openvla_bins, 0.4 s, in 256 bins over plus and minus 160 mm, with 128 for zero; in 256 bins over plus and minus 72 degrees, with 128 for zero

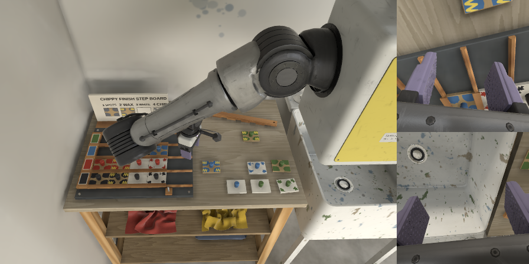R 561 9 963, -14 68 72, -95 10 -28, 94. L -31 64 1100, -1 67 74, -40 67 -62, 60. Base. Camera 1743, 0 -67 -74

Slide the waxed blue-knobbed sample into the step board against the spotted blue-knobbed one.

128 128 128 128 128 128 255 183 151 113 128 128 128 164 128 128 128
